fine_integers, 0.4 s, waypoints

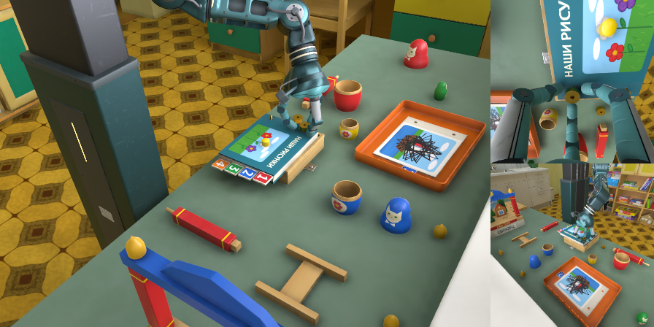R 211 -311 74, 0 1 -100, 52 85 1, 35, tips 0 -26 152, 22 13 152, -22 13 152. Base. Camera -541 -765 670, 59 51 -63, 61 -79 -7
21142,-31139,7355,-8496,-30167,-195,3524,0,-2618,15246,2236,1291,15220,-2231,1288,15240,0,0,0

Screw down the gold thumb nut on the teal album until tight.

21152,-31128,7377,2767,-31294,-125,2411,0,-1920,15247,1735,1033,15222,-1688,1005,15242,2,0,0
